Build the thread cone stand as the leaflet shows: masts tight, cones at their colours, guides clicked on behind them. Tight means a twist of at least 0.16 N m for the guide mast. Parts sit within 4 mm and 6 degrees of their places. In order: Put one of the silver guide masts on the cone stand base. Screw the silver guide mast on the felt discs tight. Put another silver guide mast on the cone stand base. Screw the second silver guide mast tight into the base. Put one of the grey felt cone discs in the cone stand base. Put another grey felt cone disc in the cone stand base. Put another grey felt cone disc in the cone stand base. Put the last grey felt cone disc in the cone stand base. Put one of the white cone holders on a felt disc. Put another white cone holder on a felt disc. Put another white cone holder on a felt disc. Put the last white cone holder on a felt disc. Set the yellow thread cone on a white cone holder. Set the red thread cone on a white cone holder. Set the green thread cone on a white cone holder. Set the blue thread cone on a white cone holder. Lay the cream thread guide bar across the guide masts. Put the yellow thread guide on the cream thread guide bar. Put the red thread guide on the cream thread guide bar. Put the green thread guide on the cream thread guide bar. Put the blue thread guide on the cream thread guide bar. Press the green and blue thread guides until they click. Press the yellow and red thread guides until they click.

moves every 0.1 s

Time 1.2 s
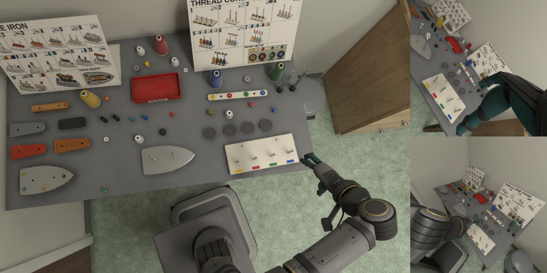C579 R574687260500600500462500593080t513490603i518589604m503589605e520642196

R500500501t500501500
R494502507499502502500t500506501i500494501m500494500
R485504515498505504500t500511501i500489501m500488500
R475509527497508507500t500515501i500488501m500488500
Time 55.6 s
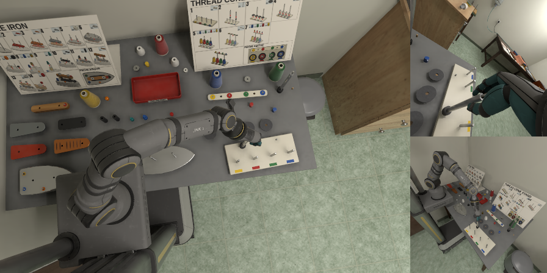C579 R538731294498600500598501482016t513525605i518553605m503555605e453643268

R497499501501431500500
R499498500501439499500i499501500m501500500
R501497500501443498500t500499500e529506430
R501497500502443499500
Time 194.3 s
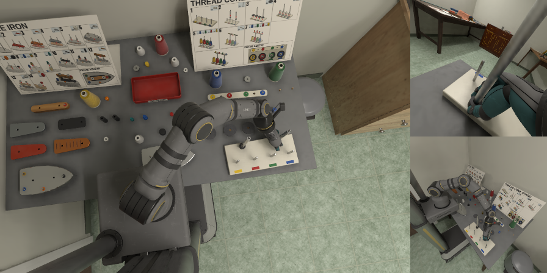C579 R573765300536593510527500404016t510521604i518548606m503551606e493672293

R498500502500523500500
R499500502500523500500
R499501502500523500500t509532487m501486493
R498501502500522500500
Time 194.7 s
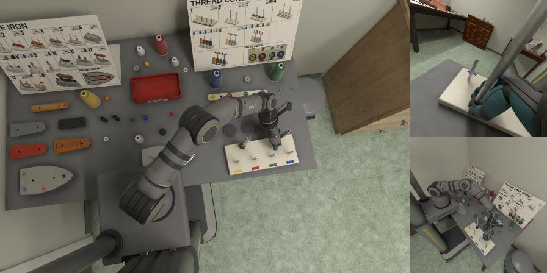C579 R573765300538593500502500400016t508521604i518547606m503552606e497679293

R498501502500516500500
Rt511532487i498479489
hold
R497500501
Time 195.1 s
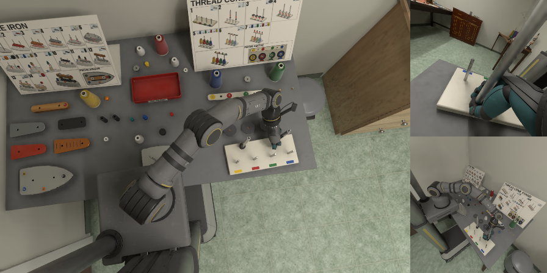C579 R573765300537593495488500401015t507522604i519546606m504553606e499684292

Rt513532487m500484492
hold
hold
R500499501500500500500
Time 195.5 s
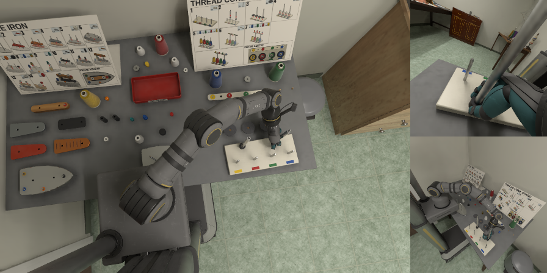C579 R573765300537593495488500401015t508521604i519546605m501552605e499683292

Rt513533486m503486493
hold
hold
R499499501500500500500
Rt500526489i498481490m501482492
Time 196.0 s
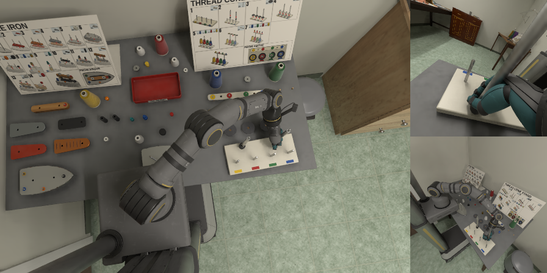C579 R574765299537593495488499401000t523537600i518541603m504549604e499684292

Rt494516492m500488496
Rt494516492i498483491
R498499503t495518491i499482491m501488495
hold
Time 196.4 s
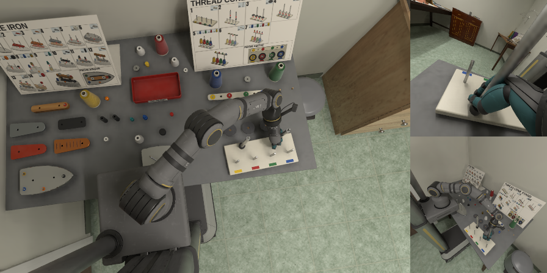C579 R573765299537593494488499401000t522537600i517540604m502548605e499684292

Rt497512495i499489495m502492497
Rt499502499i500499499m501499500
Rt500500499i500501500m501501500
Rt499499499i499502499m500502499
Rt499498500i500502499m500502499
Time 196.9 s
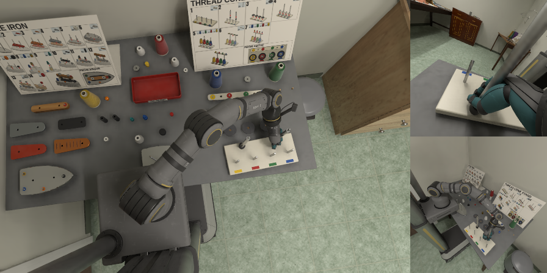C579 R573765299537593495488499401000t523535600i517543605m502550606e499684292

Rt499497500i500502499m499502499
Rt496489503i500511500m500508500
Rt491477504i500520500m501514500
Rt488470504i500521500
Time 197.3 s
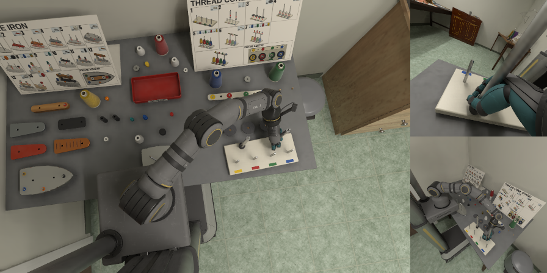C579 R573765299537593495488499401013t523530601i517553604m502558605e499684292

Rt486469502i500512501
Rt492487500
Rt499502500
Rt502510500
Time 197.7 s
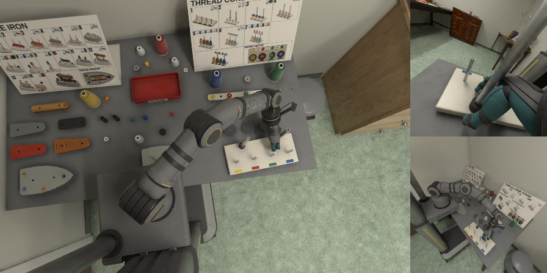C579 R573765300537593495488499401048t510505604i517565605m503565605e499684292

hold
Rt501505500
hold
hold
hold
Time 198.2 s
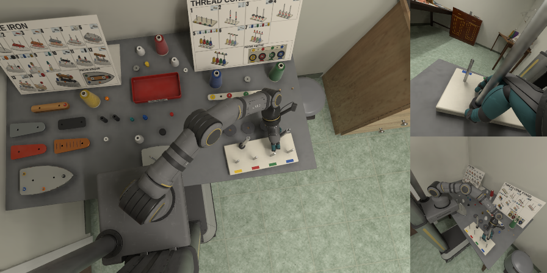C579 R573765300537593495488499401039t512513604i517565605m503565605e499684292

R499486500501501499500
R498471501
R498452501
R498441501
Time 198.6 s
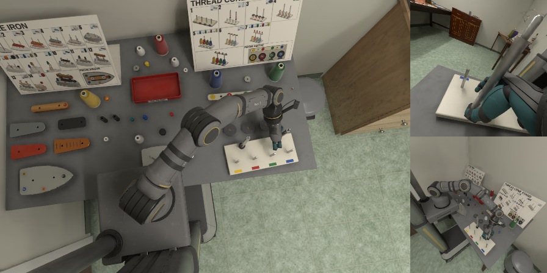C579 R573756300538593496488501401039t512513604i517565605m503565605e498678292

R499434500
R500431499
R500430500
R499430501t500497500i500503500m501503500
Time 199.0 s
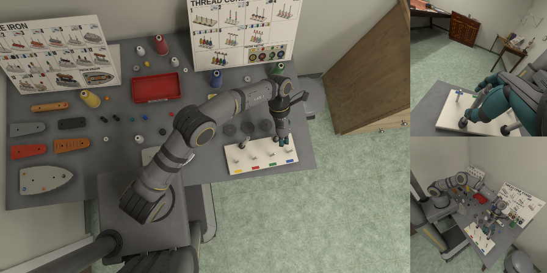C579 R573734300538593496488501401039t512513604i517565605m503565605e494666289

R494435505t500491500i500509500m501509500
R488445511t500486500i500514500m500514500
R477472521499501502500t501487500i500512500m500512500
R468502530500501504500
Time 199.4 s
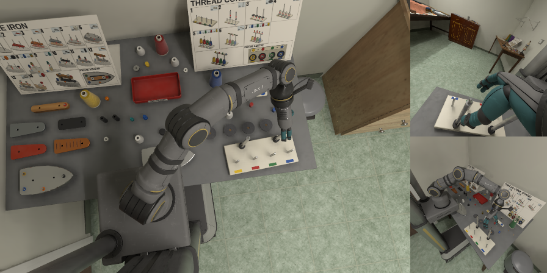C579 R568718304537593496487501401066t513500604i518579605m503579605e490659287

R463528534500502507500
R461542533501503509500t500499500e499517513
R462549529502504511500
R464553524502504512500
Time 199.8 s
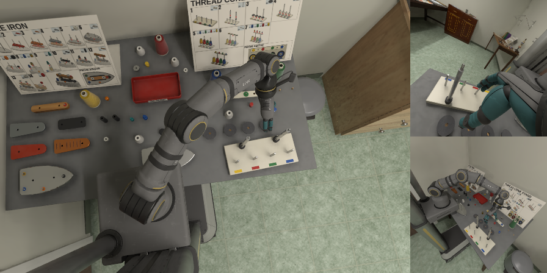C579 R556731314528596496484500401069t513498604i517580605m504580605e489664291

R467556515503505514500
R471559506503505516500
R480558496504506518500
R489556488504506518500
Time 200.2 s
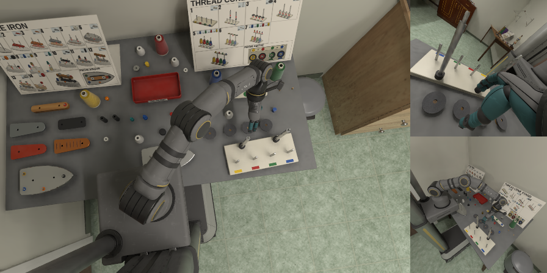C579 R547748316513599497479500402069t513498604i517580605m504580605e491672294

R496549488504504514500
R499541491503503508500
R500527496502501504500
hold
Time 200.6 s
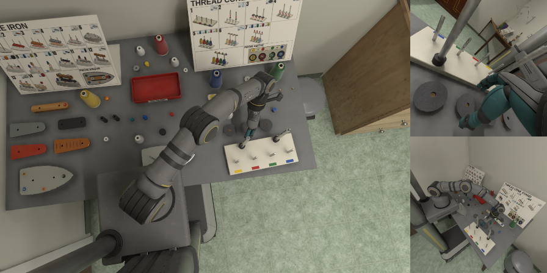C579 R546763313500600500475500403069t513498604i517580605m504580605e497680293

R500505500
hold
hold
hold
R498507501
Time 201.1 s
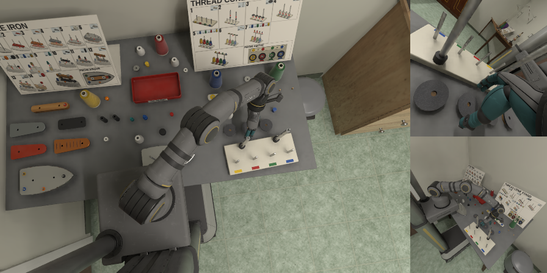C579 R546764313500600500476500403069t513498604i517580605m504580605e497681293

R496514501
R495517501
R497514501t500504500i500497500m500497500
R499510500t500510500i500492500m500491500
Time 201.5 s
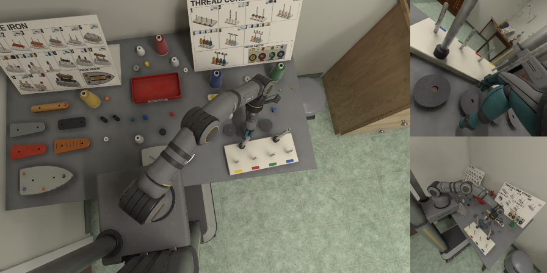C579 R545768313500600500476500403068t513499604i517580605m504580605e497684294

R500506500t500513500i500488500m500488500
R500504500t500513500i500488500m500488500
Rt500502500i500499500m500499500
Rt500506500i500497500m500499500
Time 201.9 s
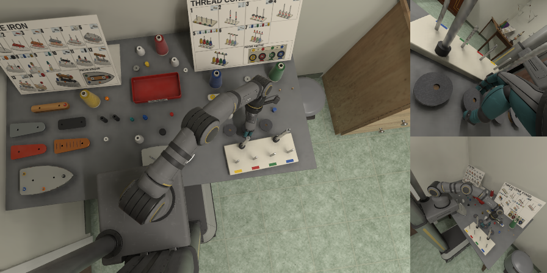C579 R545770313500600500476500403049t513509604i518570605m504570605e497685294

Rt500513499i500494500m500498500
Rt501517498i500490499m500495499
hold
R499499500t501517498i500488499m500493499
R499498500
R500495500
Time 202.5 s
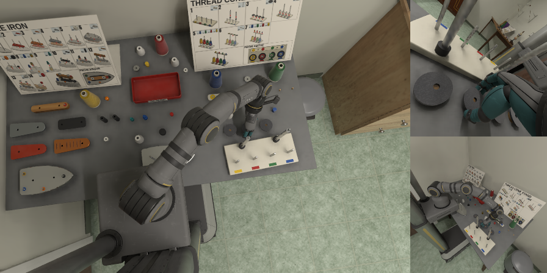C579 R545770313500600500476500403045t513511605i518569605m503569605e497685294

R500493500
R500486500500499500500
R500477500500496500500
R500463501500492500500
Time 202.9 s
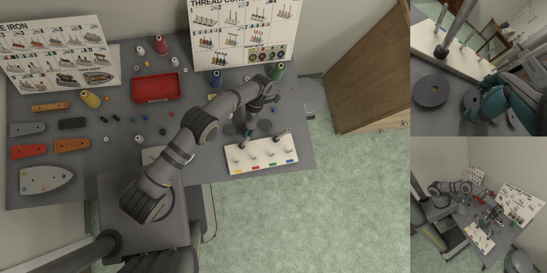C579 R545766313500600500477500403045t513511605i518569606m503569605e496682294

R501448502499487500500e488461494
R502436503499483500500
R503429505499480500500
R506416509500474500500
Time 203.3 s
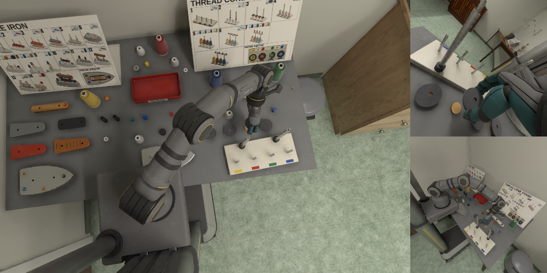C579 R545748314500600500493500400045t513511605i519569606m503569605e492669292

R510396515500465500500
R513391518500462500500
R512404517499464500500
R512424515499470500500
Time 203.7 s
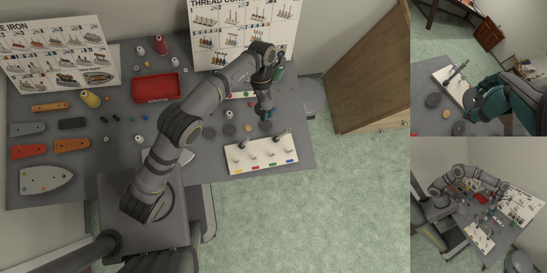C579 R549716319500600501531501405045t513511605i519569606m503569605e485655287

R511439515499473500500
R511448515500475500500
R510452515500475499500
R510456515500475499500
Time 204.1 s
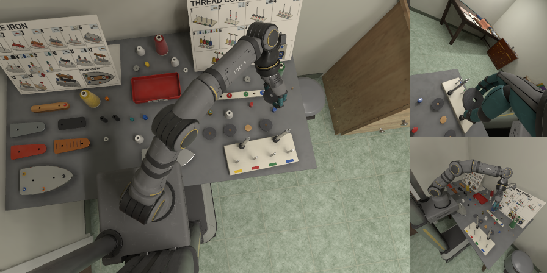C579 R552698324500600500557500418045t513511605i519569606m503569605e484651284

R510459515500475499500t502517497i498489498m501494499
R509462514500475500500
R509465513500475500500
R507468512500475500500
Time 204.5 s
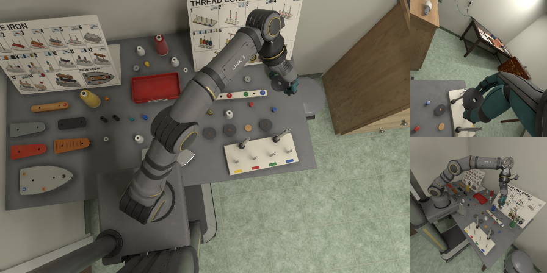C579 R555685328500600500578500437045t514511605i517569605m504569605e483650283

R507470511500475500500
R506473510500475500500
R505475509500475500500
R503478507500475500500
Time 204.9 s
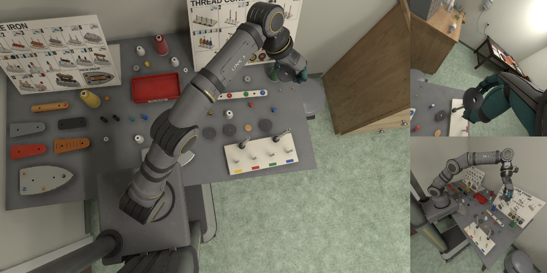C579 R557676331499600500592500461045t514511605i517569605m504569605e484648281

R502480506500475499500
R500483504500475500500
R499485503501475500500
R497486500501471500500
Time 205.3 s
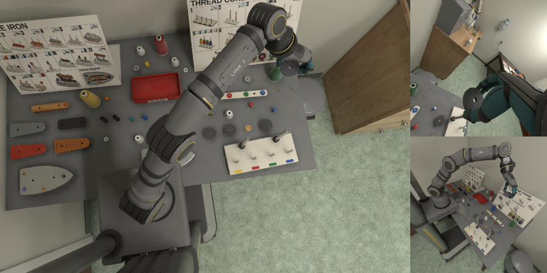C579 R557670333500600500599500488045t514511605i517569605m504569605e482644276

R493486496500464500500
R490488494500461500500
R488491491500464500500
R488496490501469500500
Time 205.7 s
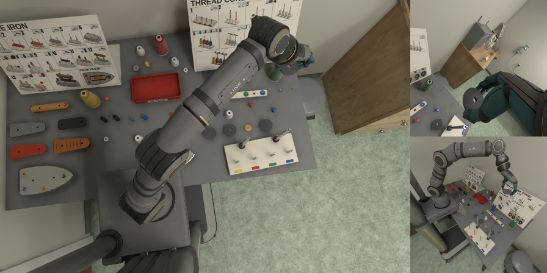C579 R555667331500600499596500527045t514511605i517569605m504569605e479637266

R488499489501473500500
R487502488500474500500
R486504487500475500500t500517497i500489499
R484506485500475500500
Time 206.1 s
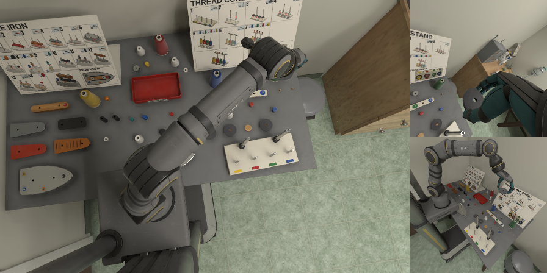C579 R551667327500600500584500554045t514511605i517569605m504569605e474633258

R484507483500475500500
R482509482500475500500
R482510481500475500500
R481513480500475500500
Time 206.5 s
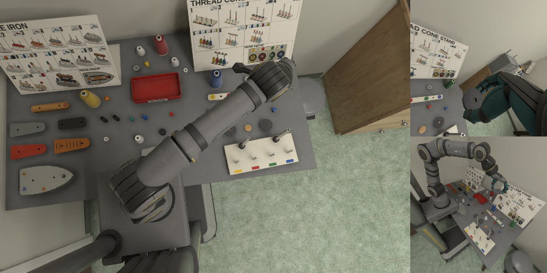C579 R546670322500600500566500575045t513511604i518569605m504569605e470631251

R480515479500475501500
R479517478500475501500
R479519478500475500500
R478521477499475500500
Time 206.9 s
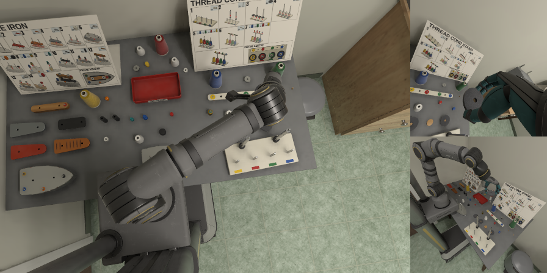C579 R539675314500600500543500590045t513511604i518569605m504569605e465629247

R478523477499475500500
R478525476499475500500
R478527477500475500500
R475537473500470501500
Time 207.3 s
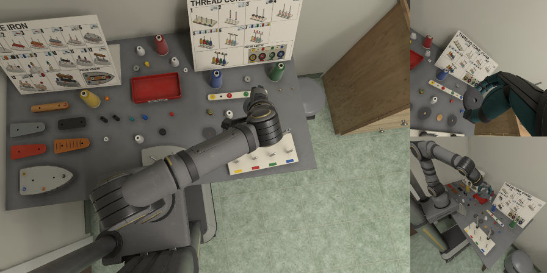C579 R532683306501600500516500599045t513511604i518569605m504569605e462629244

R470552468500463501500
R470560466500460501500
R473559471500463500500
R479554478500469500500
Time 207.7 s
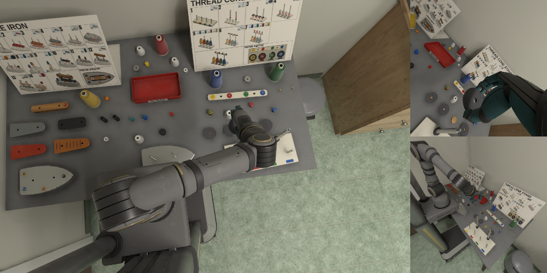C579 R523700296500600501476500597045t513511604i518569605m504569605e463629244

R484552484499473500500
R488553487499475500500
R491555490499475500500e534508513
R493554493500477500500e536510514
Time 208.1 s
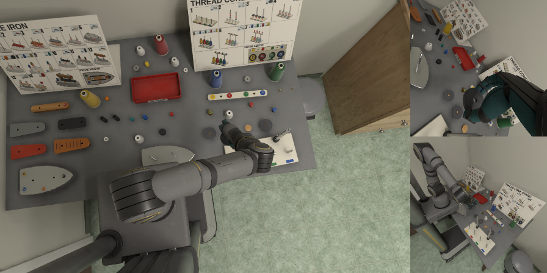C579 R519717291500600500449500586045t513511604i518569605m504569605e471630248

R495549496500480500500e535511513
R497537498500485500500
R498522500500491500500
R499510500
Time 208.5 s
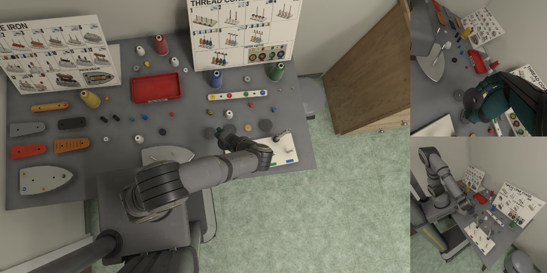C579 R518730290500600500435500576045t513511604i518569605m504569605e481634252

hold
hold
R500500501
B499500500
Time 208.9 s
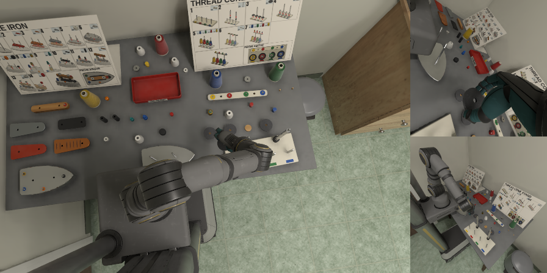C579 R518731290500600500433500574045t513511604i518569605m504569605e481634252

B490501500
B475502500
B460502500
B453503500
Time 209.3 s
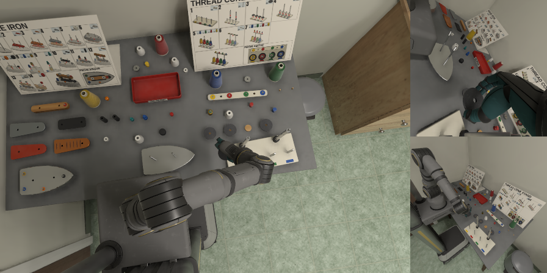C579 R519731279500600500433500574045t513511604i518569605m504569605e482634243

B455503500
B466502500
B483501500
hold
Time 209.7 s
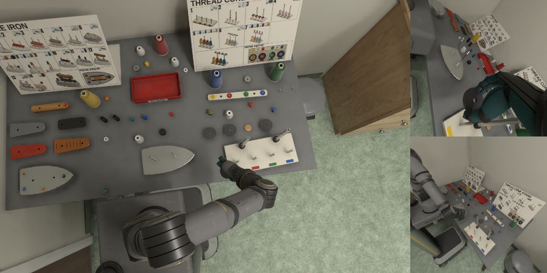C579 R520731266500600501433500574045t513511604i518569605m504569605e484634229

hold
hold
hold
hold
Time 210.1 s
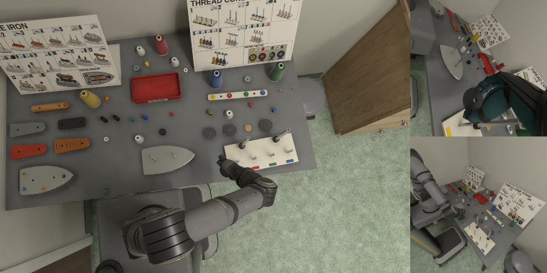C579 R520731267500600500433500574045t513511604i518569605m504569605e484634229

hold
R507510508
R515521515
R524532523
R529538527
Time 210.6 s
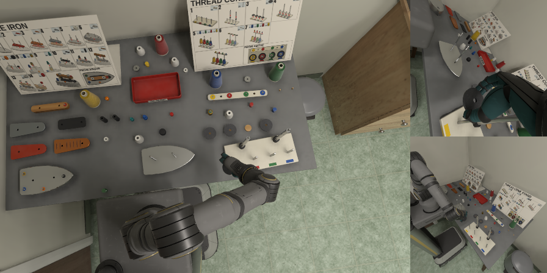C579 R523736270500600500433500574045t513511604i518569605m504569605e489637232

R527538524
R521534519
R513523511
R506512506
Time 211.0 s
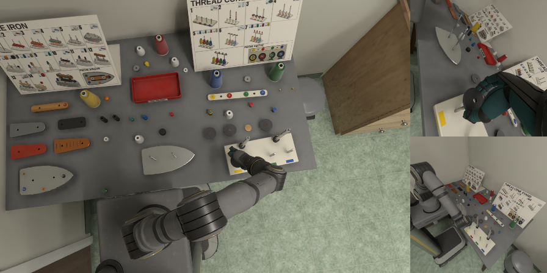C579 R531747277499600500433500574045t513511604i518569605m504569605e500646237

hold
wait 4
R500500500
hold
hold
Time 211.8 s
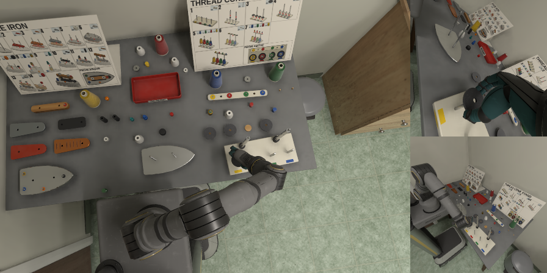C579 R531748277500600500433500574045t513511604i518569605m504569605e501646238

R501502500
R501503500
R502505499
R501506499
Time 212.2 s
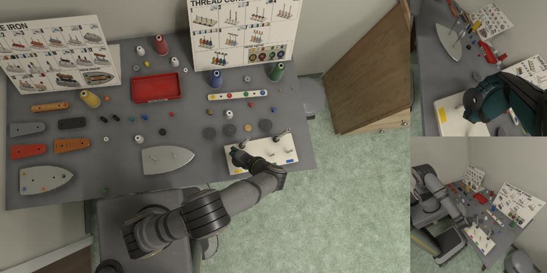C579 R532749277500600500433500574045t513511604i518569605m504569605e501647238

R500507500
R500507500
R499505501
hold
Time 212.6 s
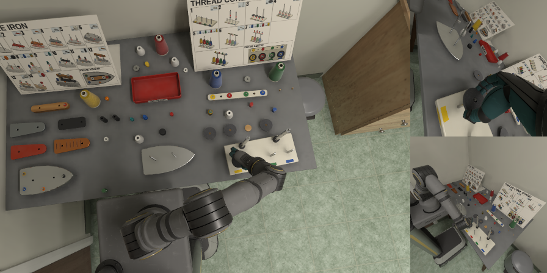C579 R532751277500600500433500574045t513511604i518569605m504569605e502648238

hold
R500500500
R500500500
hold
R500504501
R500511501
